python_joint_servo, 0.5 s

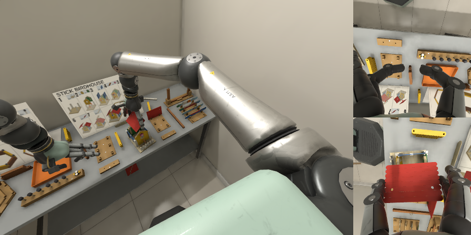R joints 96 2 -104 52 -79 21 121, 630 -1 169, -7 13 -99, 94 35 -2, 111, tips 0 -68 148, 23 74 147, 0 62 149, -23 74 147. L joints 113 51 -121 111 -73 9 69, 492 292 163, 0 0 -100, -18 98 0, 28, tips 0 24 129, 23 -103 129, 0 -22 130, -23 -101 131. Torso joints 737. Base. Camera 129 -29 682, 62 -27 -74, -39 -92 0
right.servo_j([1.684, 0.032, -1.814, 0.913, -1.382, 0.368, 2.115])
right.gripper.move(0.111)
right.move_thumb(0.000, -0.068, 0.148)
right.move_index(0.023, 0.074, 0.147)
right.move_middle(0.000, 0.062, 0.149)
right.move_ring(-0.023, 0.074, 0.147)
left.servo_j([1.979, 0.887, -2.116, 1.944, -1.269, 0.151, 1.197])
left.gripper.move(0.028)
left.move_thumb(0.000, 0.024, 0.129)
left.move_index(0.023, -0.103, 0.129)
left.move_middle(0.000, -0.022, 0.130)
left.move_ring(-0.023, -0.101, 0.131)
torso.move(0.737)
base.move(0.000, 0.000, 0.000)

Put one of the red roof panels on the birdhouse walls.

right.servo_j([1.672, 0.015, -1.828, 0.918, -1.355, 0.367, 2.136])
right.gripper.move(0.096)
right.move_thumb(0.000, -0.064, 0.149)
right.move_middle(0.000, 0.057, 0.150)
right.move_ring(-0.023, 0.073, 0.147)
left.servo_j([1.978, 0.888, -2.117, 1.943, -1.268, 0.150, 1.195])
left.move_index(0.023, -0.102, 0.130)
left.move_middle(0.000, -0.021, 0.130)
left.move_ring(-0.023, -0.104, 0.128)
